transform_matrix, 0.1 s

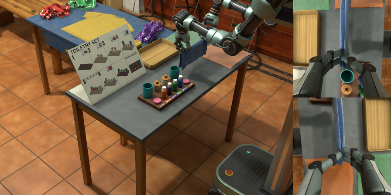R 566 -105 163, 12 30 -94, 99 0 13, 1, tips 0 -9 143, 12 8 145, -12 9 145. L 565 97 163, 12 -31 -94, -99 1 -13, 0, tips 0 8 142, 12 -8 144, -12 -10 145. Base. Camera -434 1508 1117, 54 -60 -60, -74 -67 1
right matrix: -0.037 0.992 0.125 0.566 0.953 -0.003 0.304 -0.105 0.302 0.130 -0.944 0.163; gripper: 0.001; thumb: 0.000 -0.009 0.143; index: 0.012 0.008 0.145; middle: -0.012 0.009 0.145
left matrix: -0.052 -0.991 0.123 0.565 -0.949 0.011 -0.314 0.097 0.310 -0.133 -0.941 0.163; gripper: 0.000; thumb: 0.000 0.008 0.142; index: 0.012 -0.008 0.144; middle: -0.012 -0.010 0.145
base: 0.000 0.000 0.000

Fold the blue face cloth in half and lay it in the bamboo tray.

right matrix: -0.037 0.992 0.125 0.566 0.953 -0.003 0.303 -0.105 0.301 0.130 -0.945 0.163; gripper: 0.000; thumb: 0.000 0.007 0.135; index: 0.012 -0.003 0.139; middle: -0.012 -0.004 0.140
left matrix: -0.052 -0.991 0.123 0.565 -0.950 0.010 -0.313 0.097 0.309 -0.133 -0.942 0.163; thumb: 0.000 -0.006 0.135; index: 0.012 0.002 0.140; middle: -0.012 0.003 0.140
